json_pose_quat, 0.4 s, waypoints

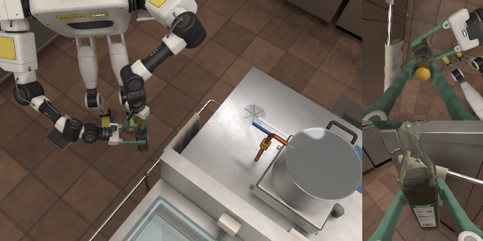R 553 193 845, 1 95 -32, 100 -1 0, 60. L 552 193 974, 0 -1 -100, -68 -73 1, 26. Camera 1295 249 2390, -46 8 -88, 13 99 2
{"right": {"position": [0.553, 0.193, 0.845], "rotation": [0.410, -0.576, -0.572, -0.417], "gripper": 0.060}, "left": {"position": [0.552, 0.193, 0.974], "rotation": [0.004, 0.931, -0.366, -0.001], "gripper": 0.026}}

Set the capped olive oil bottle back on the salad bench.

{"right": {"position": [0.553, 0.192, 0.845], "rotation": [0.412, -0.572, -0.575, -0.415], "gripper": 0.101}, "left": {"position": [0.551, 0.193, 0.977], "rotation": [0.003, 0.928, -0.373, -0.001], "gripper": 0.000}}
